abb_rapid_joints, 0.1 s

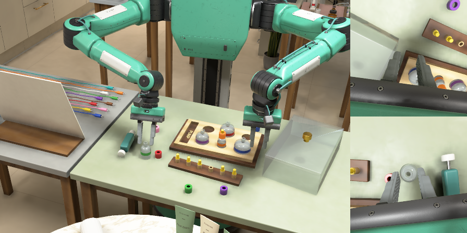R joints 89 34 -101 100 -117 69 -109, 668 -133 63, 41 1 -91, 2 -100 0, 31. L joints 103 35 -110 77 103 -80 40, 703 246 138, 0 0 -100, 1 -100 0, 28. Torso joints 602. Base. Camera 1887 216 959, -83 -17 -53, -21 98 1
T_ROB_R: MoveAbsJ [88.6,34.1,-101.0,99.6,-116.6,69.3,-108.7], vmax, fine, tool0;
T_ROB_R: g_MoveTo 31.5;
T_ROB_L: MoveAbsJ [102.5,34.7,-110.0,77.1,102.8,-79.8,39.9], vmax, fine, tool0;
T_ROB_L: g_MoveTo 28.4;
Set_torso [602.1];
Set_base [0.0,0.0,0.0];

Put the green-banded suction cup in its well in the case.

T_ROB_R: MoveAbsJ [88.6,34.0,-101.0,99.5,-116.6,69.3,-108.8], vmax, fine, tool0;
T_ROB_R: g_MoveTo 9.4;
